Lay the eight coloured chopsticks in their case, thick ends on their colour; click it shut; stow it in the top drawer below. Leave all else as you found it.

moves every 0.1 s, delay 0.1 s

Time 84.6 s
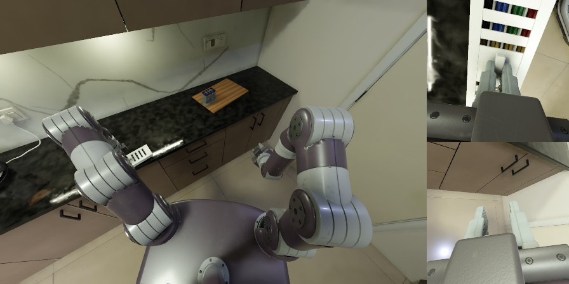C554 R561655354508557582562433541033e557553300 L382675346498600503563503423011e416565312 E505554

B492509495
B496505497
hold
hold
hold
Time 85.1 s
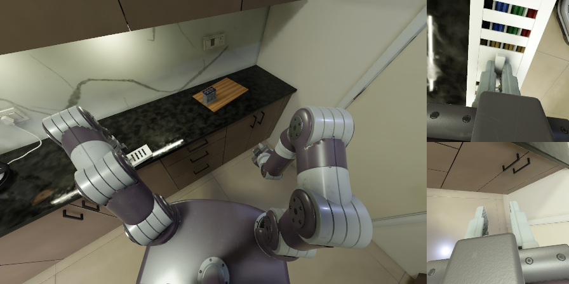C554 R561655354508557582562433541033e556553299 L382675346498600503563503423011e415565312 E505554

hold
hold
hold
hold
hold
R487508504501495499500
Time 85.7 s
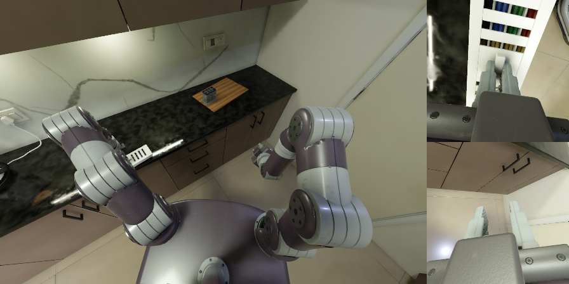C554 R560655354508557582561433541033e555553299 L381675346498600503563503423011e415565312 E505554

R472517510501490497500
R459526516501485495500
R452531519502482495500
R448533519503481495500
R447534519503482494500
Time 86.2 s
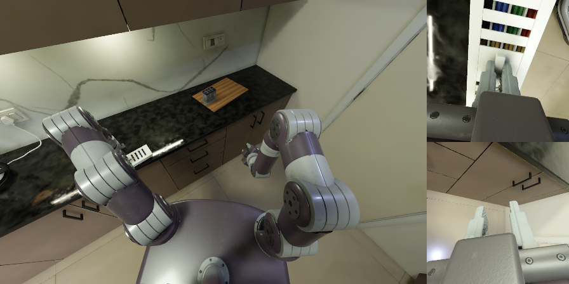C554 R545664361496556583549428550033e548563308 L381675346498600503563503423011e415565312 E505554

R447534519503482494500
R448535519504483494500
R449534519504483494500
R449534519505484494500
R450535519506485493500
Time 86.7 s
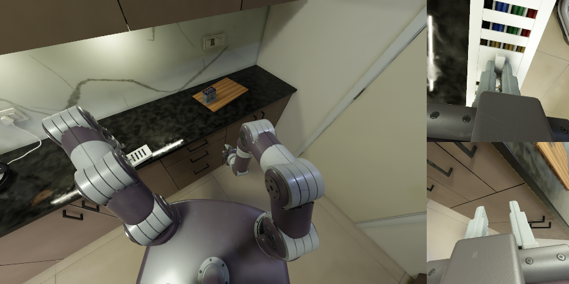C554 R518683372477552582524421556033e534584318 L381675346498600503563503423011e415565311 E505554

R451536519506485492500
R452537520507485492500
R454537521508485491500
R458536520509484491500
R463533518510483492500
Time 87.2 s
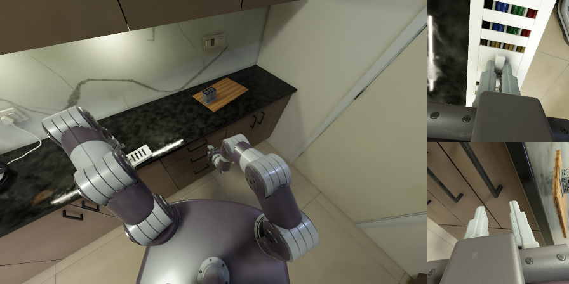C554 R493702384463547581498413549033e522608321 L382675346498600503563503423011e415565311 E505554

R475526512509486493500
R487518507507490494500
R495508503504494497500
hold
hold
